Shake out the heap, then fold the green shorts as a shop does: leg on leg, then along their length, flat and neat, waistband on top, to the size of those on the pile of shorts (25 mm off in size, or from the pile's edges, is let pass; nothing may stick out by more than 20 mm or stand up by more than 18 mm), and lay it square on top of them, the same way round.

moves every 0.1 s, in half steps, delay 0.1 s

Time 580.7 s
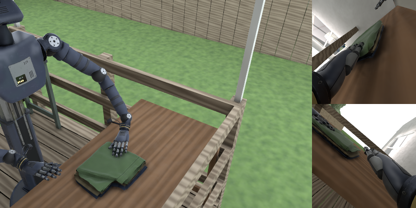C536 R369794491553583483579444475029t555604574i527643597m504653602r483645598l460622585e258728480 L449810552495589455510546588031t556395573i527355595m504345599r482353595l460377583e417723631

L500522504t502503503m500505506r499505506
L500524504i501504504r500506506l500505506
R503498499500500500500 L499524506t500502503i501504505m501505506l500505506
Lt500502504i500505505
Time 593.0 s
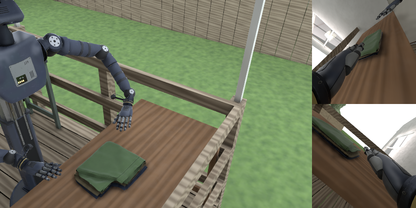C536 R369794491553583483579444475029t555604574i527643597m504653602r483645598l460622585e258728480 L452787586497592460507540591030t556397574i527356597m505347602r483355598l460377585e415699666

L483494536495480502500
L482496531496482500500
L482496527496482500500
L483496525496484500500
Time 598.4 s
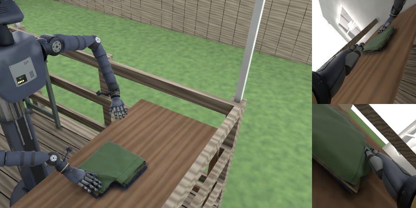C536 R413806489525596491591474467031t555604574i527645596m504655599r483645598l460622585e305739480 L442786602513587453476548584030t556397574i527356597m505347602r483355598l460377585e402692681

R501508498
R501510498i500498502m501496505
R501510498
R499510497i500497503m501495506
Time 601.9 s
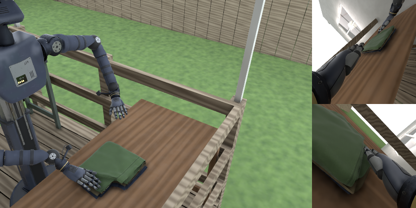C536 R412801489524597491591475467023t555604574i526639601m505643612r482645598l460622585e304738477 L443786602513588453476548584030t556397574i527356597m505347602r483355598l460377585e402692681

R498472499m500507493
R494470499i500502497m500508492
R489470499i500503497m499507493
R485474499
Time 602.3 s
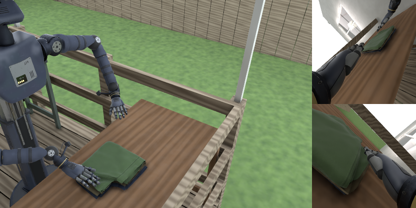C536 R411795489523597491591475467028t555604574i526642600m505652604r482645598l460622585e303737475 L443786602513588453476548584030t556397574i527356597m505347602r483355598l460377585e402692681

R483476498i500503497
R479478496499500497500i500502497e478490486
R474482498498500495500e470492489
R465484498497500492500e459494492
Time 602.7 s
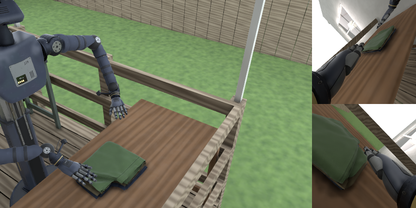C536 R406791488525596491591473467029t555604574i526643598m504653602r482645598l460622585e298735472 L443786602513588453476548584030t556397574i527356597m505347602r483355598l460377585e402692681

R460484495497498492500i501501498
R455484492497498492500
R452488493497500494500i500501498
R449490494497500494500i500502497
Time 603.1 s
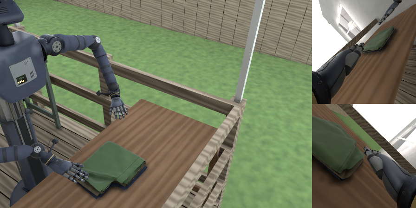C536 R397788487531594489589467469028t555604574i527641600m504653602r482644598l460622585e286733471 L443786602513587453476548584030t556397574i527356597m505347602r483355598l460377585e402692681

R449490494497498492500
R450492496497498492500
R454494497497500492500
R457498496497500494500
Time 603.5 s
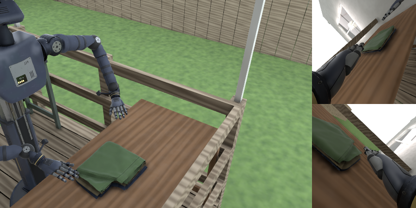C536 R386786486537592487587461470028t555604574i526641600m504653602r482644598l460622585e274729471 L443786602513587453476548584030t556397574i527356597m505347602r483355598l460377585e402692681

R459500497498498495500
R461498498499498493500e462484503
R462498498498500495500e464484504
R464498499497500494500e467488507
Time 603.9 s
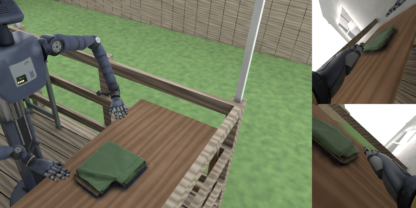C536 R378786485541590486585457471028t555604574i526641600m504653602r482644598l460622585e266726472 L443786602513588453476548584030t556397574i527356597m505347602r483355598l460377585e402692681

R464500499497500494500
R467500499498500495500
R471498499498500495500
R471498499498498495500
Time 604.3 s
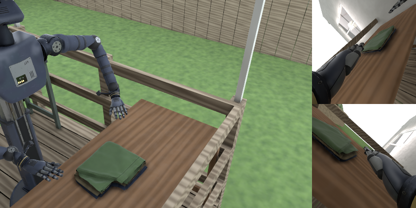C536 R371786485545588485583452472028t555604574i526641600m504653602r482644598l460622585e259723473 L443786602513587453476548584030t556397574i527356597m505347602r483355598l460377585e402692681

R473500500
R475500500499500497500
R479498501500500496500
R481498501500500496500
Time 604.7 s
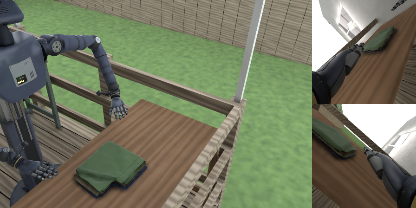C536 R365786485548586485582449473028t555604574i526641600m504653602r482644598l460622585e254721475 L443786602513588453476548584030t556397574i527356597m505347602r483355598l460377585e402692681

R484498501499500497500
R491498500498500499500
hold
hold
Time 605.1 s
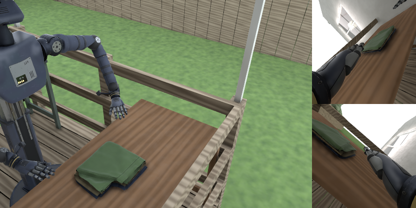C536 R363786485549586484581448474028t555604574i526641600m504653602r482644598l460622585e252720475 L443786602513588453476548584030t556397574i527356597m505347602r483355598l460377585e402692681

hold
Lt510507505i499505506m500502503r500501500
Lt522532521i497515515m500513512r501505505l501501501
Lt514562538i496524520m499524518r502514513l504505507
Lt480586545i495531520m499536518r504527519l508512513
Lt442587530m500534512r504532518l509514513
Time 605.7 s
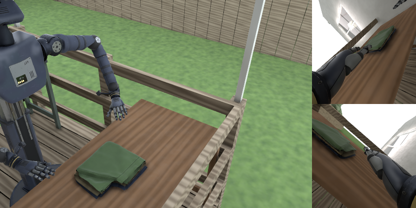C536 R363786485549586484581448474028t555604574i526641600m504653602r482644598l460622585e252720475 L443786602513588453476548584053t576438602i524375614m504365617r484364607l462380589e402692681

Lt449558513i498514507l507510508
Lt466530499m500510502r501512505l504507505
Lt488511497l502503502
Lt493504498
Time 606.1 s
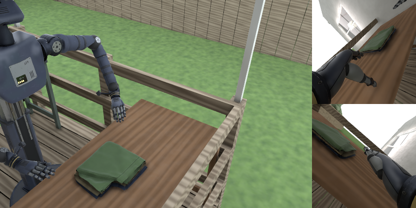C536 R363786485549586484581448474028t555604574i526641600m504653602r482644598l460622585e253720475 L443786602513588453476548584096t520510624i521393624m504393625r487392621l471396602e402692681

Rt501500501i500499501
Rt515488507i499493507m500496504
Rt523462524i497482515m500484513r501493507l501499503
Rt509432540i496476517m500470519r503482515l504494508
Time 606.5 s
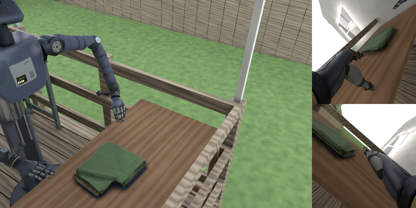C536 R363786485549586484581448474030t563598578i526635606m504651605r482644598l460622585e253720475 L443786602513588453476548584096t515512623i521394624m504393625r487393622l472398603e402692681

Rt471412543i496475514m500466517r504476518l508487513
Rt441418527i498484508m500470511r504475515l510485513
Rt448449509m500482504r502483508l507491508
Rt469474498r501487505l503496503
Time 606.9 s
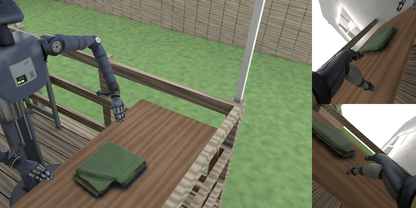C536 R363786485549586484581448474090t535503626i521605624m504612625r487617618l470609599e253720475 L443786602513588453476548584096t515512623i521394624m504393625r487393622l472397603e402692681

Rt490491497m500497500l502496503
Rt496496499
hold
Rr500499500
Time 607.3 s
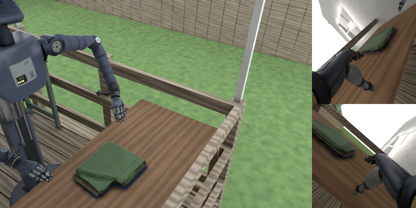C536 R363786485549586484581448474096t515488623i521605624m504607625r487608621l472604602e253720475 L443786602513588453476548584096t515512623i521394624m504393625r487393622l472397603e402692681

hold
hold
hold
hold
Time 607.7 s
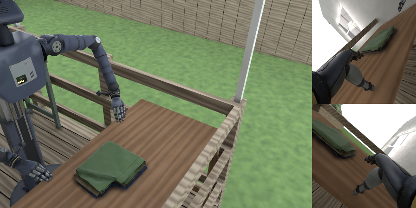C536 R363786485549586484581448474096t515488623i521605624m504606625r487607621l472604602e253720475 L443786602513588453476548584096t515512623i521394624m504393625r487393622l472397603e402692681

hold
hold
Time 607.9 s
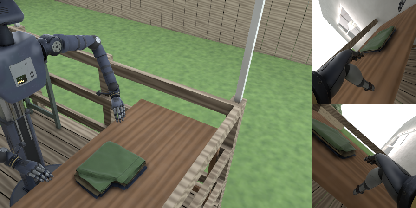C536 R363786485549586484581448474096t515488623i521605624m504606625r487607621l472604602e253720475 L443786602513588453476548584096t515512623i521394624m504393625r487393622l472397603e402692681

hold
hold
hold
hold
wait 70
done
